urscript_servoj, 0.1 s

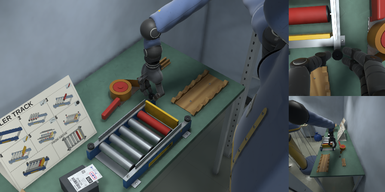R joints 79 77 -109 115 -64 -15 162, 526 -535 93, 0 0 -100, 80 -59 0, 27, tips 0 -25 177, 15 23 178, -15 25 178. Torso joints 879. Base. Camera 296 779 1460, 14 -68 -72, -98 -20 1
servoj([1.3819, 1.3399, -1.8940, 2.0006, -1.1235, -0.2531, 2.8187])
rq_move(210)
set_thumb([0.000, -0.025, 0.177])
set_index([0.015, 0.023, 0.178])
set_middle([-0.015, 0.025, 0.178])
set_torso([0.879])
set_base([0.000, 0.000, 0.0000])

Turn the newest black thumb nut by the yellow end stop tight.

servoj([1.3918, 1.3433, -1.9046, 2.0029, -1.1206, -0.2516, 2.4288])
rq_move(207)
set_thumb([0.000, -0.026, 0.176])
set_index([0.015, 0.024, 0.178])
set_middle([-0.015, 0.024, 0.178])
set_base([0.000, 0.000, 0.0003])
